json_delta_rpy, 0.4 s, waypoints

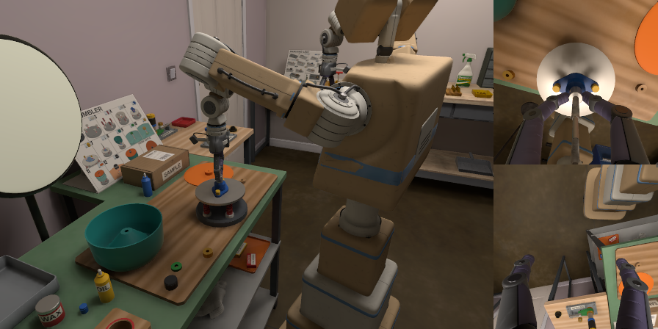R 317 -351 1156, 0 0 -100, 0 100 0, 126, tips 0 -74 146, 0 74 147. L 409 212 1009, 0 0 -100, 56 -83 0, 17, tips 0 17 146, 0 -16 146. Base. Camera -222 863 1495, 56 -70 -45, -79 -62 -1

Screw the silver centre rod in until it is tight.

{"right": {"position": {"x": -0.2, "y": 0.2, "z": -0.1}}, "left": {"position": {"x": -0.2, "y": -0.5, "z": -0.3}, "rotation": {"roll": -0.1, "pitch": 0.0, "yaw": -50.7}, "grip": 0.02, "thumb": {"thumb_x": 0.0, "thumb_y": -9.0, "thumb_z": -3.3}, "index": {"index_x": 0.0, "index_y": 12.7, "index_z": -5.0}}, "base": {"forward": 0.2, "left": 0.0, "turn_left": 0.0}}
